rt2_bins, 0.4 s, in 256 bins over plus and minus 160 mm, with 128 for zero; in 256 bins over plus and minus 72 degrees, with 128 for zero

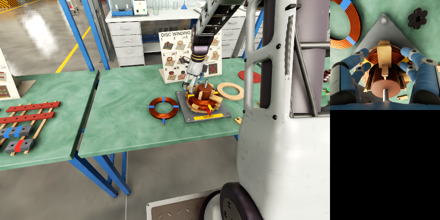R 848 -68 943, 0 0 -100, 70 -72 0, 68, tips 19 -42 146, 18 42 146, -18 42 146, -18 -42 147. Base. Camera 295 176 1374, 68 -12 -72, -17 -99 0

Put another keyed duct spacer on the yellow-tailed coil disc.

0 123 111 189 128 128 125 89 128 122 128 128 135 128 128 135 128 128 121 128 128 128 128
